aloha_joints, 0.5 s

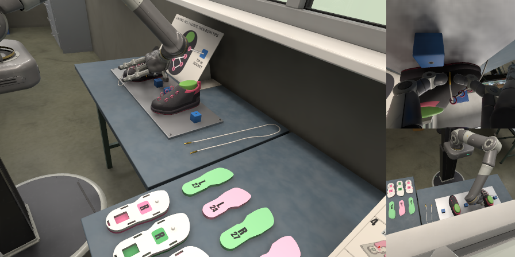R joints -14 63 -42 89 41 107 94, 616 38 49, -10 70 -71, -98 4 17, 12, tips 0 -19 158, 30 125 157, 0 17 160, -30 125 157. Torso joints 754. Base. Camera 50 -923 532, 56 59 -58, 76 -64 9
[-0.238, 1.104, -0.729, 1.561, 0.715, 1.868, 1.644, 0.08, 0.000, -0.019, 0.158, 0.030, 0.125, 0.157, 0.000, 0.017, 0.160, -0.030, 0.125, 0.157, 0.754, 0.000, 0.000, 0.000]

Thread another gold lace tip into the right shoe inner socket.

[-0.217, 1.068, -0.711, 1.719, 0.919, 1.830, 1.517, 0.08, 0.000, -0.018, 0.158, 0.030, 0.124, 0.157, 0.000, 0.017, 0.160, -0.030, 0.125, 0.157, 0.754, 0.000, 0.000, 0.000]
